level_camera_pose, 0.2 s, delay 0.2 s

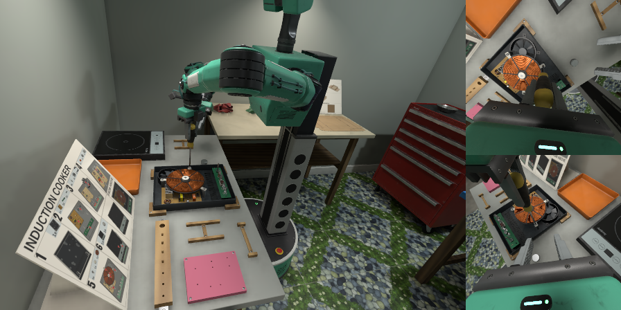R -121 463 1022, -18 71 -68, -97 0 26, 45. L -117 450 896, 0 100 0, 58 0 82, 29. Base. Camera 661, 6 50 86, 99 -12 0
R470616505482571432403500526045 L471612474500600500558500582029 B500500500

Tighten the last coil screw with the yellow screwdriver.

L471613474500600500600500498000
